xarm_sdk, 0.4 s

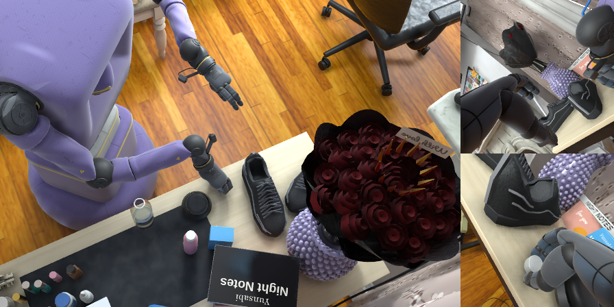R 599 -105 735, 0 0 -100, 91 -41 0, 29, tips 16 15 106, 26 59 106, 7 59 106. L 557 111 904, 67 -20 -71, -59 44 -68, 74, tips 17 5 106, 26 -85 107, 7 -85 107. Camera 701 -665 2337, -6 39 -92, 95 32 8
right.set_servo_cartesian([599.1, -104.5, 735.1, -179.8, 0.3, 65.7])
right.set_gripper_position(298)
right.move_thumb(16.4, 14.5, 105.6)
right.move_index(26.3, 59.1, 106.4)
right.move_middle(7.2, 59.1, 106.4)
left.set_servo_cartesian([556.5, 110.7, 903.8, -136.5, 10.6, -117.2])
left.set_gripper_position(764)
left.move_thumb(16.9, 4.6, 105.7)
left.move_index(26.3, -85.2, 106.6)
left.move_middle(7.2, -85.2, 106.6)

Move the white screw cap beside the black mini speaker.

right.set_servo_cartesian([597.7, -103.6, 755.1, -179.8, 0.3, 65.7])
right.set_gripper_position(850)
right.move_thumb(17.4, -11.3, 103.7)
right.move_index(26.3, 100.9, 102.1)
right.move_middle(7.2, 91.9, 106.1)
left.set_servo_cartesian([556.4, 110.7, 903.8, -136.5, 10.7, -117.2])
left.set_gripper_position(769)
left.move_thumb(17.0, 5.3, 105.6)
left.move_middle(7.2, -84.6, 107.1)
